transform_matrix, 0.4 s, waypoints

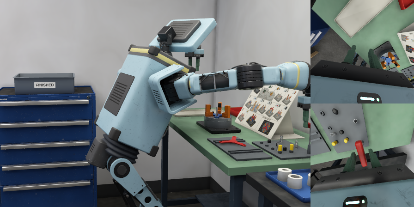R 559 -534 138, 1 0 -100, 99 -15 1, 38. L 455 359 306, 0 0 -100, 49 -87 0, 38. Base. Camera -628 -1768 487, 36 92 -17, 93 -36 1
right matrix: 0.151 0.989 0.009 0.559 0.989 -0.151 0.000 -0.534 0.002 0.009 -1.000 0.138; gripper: 0.038
left matrix: 0.869 0.494 -0.002 0.455 0.494 -0.869 0.003 0.359 -0.001 -0.003 -1.000 0.306; gripper: 0.038
base: 0.000 0.000 0.000

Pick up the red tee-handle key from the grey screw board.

right matrix: 0.151 0.988 0.009 0.559 0.988 -0.151 0.001 -0.534 0.002 0.008 -1.000 0.094
left matrix: 0.869 0.494 -0.002 0.455 0.494 -0.869 0.002 0.359 -0.001 -0.003 -1.000 0.306
